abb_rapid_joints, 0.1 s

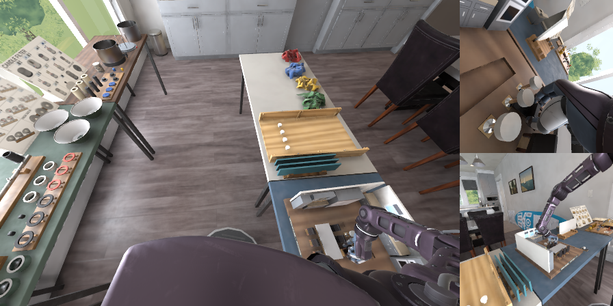R joints 34 62 -93 60 93 -71 153, 197 -459 43, -9 26 -96, -95 -32 0, 19, tips 12 25 104, 20 58 105, 5 55 104, -8 33 49, -18 33 44. Torso joints 832. Base. Head 10 58. Camera 118 8 779, 52 9 -85, 17 -98 0
MoveAbsJ [34.0,61.9,-93.1,59.7,92.7,-71.2,153.3], vmax, fine, tool0;
g_MoveTo 18.9;
Set_thumb [12.0,24.6,103.8];
Set_index [20.0,57.7,105.1];
Set_middle [5.3,54.6,104.4];
Set_ring [-7.8,33.1,49.4];
Set_little [-17.5,33.0,44.3];
Set_torso [832.0];
Set_base [0.0,0.0,0.0];
Set_head [10.0,58.0];

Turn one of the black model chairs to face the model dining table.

MoveAbsJ [34.5,63.5,-94.0,64.4,89.1,-70.8,154.0], vmax, fine, tool0;
g_MoveTo 3.6;
Set_thumb [13.7,38.0,99.7];
Set_index [18.6,49.6,103.8];
Set_middle [5.2,50.2,102.4];
Set_ring [-8.8,34.1,47.5];
Set_little [-17.6,34.0,43.5];
Set_base [0.1,-0.2,0.0];
Set_head [9.9,58.0];
